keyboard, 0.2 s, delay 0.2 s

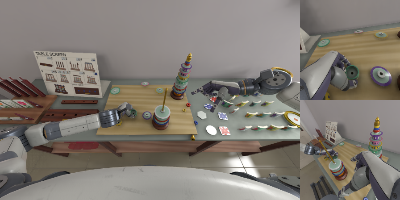R 238 358 279, -66 66 -36, -47 1 88, 70, tips 15 -12 123, 16 101 125, 6 43 74, -10 40 66, -21 39 60. L -114 569 340, 45 88 12, 26 0 -97, 28, tips 15 -16 125, 15 -75 125, 6 -43 74, -10 -40 66, -22 -39 60. Base. Head 0 52. Camera 599, 0 79 62, 100 0 0

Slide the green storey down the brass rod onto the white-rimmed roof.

L> x17 thumb 0 -7 -2 index 0 7 -2 middle 0 0 -3 ring 0 0 -2 little 0 0 -2
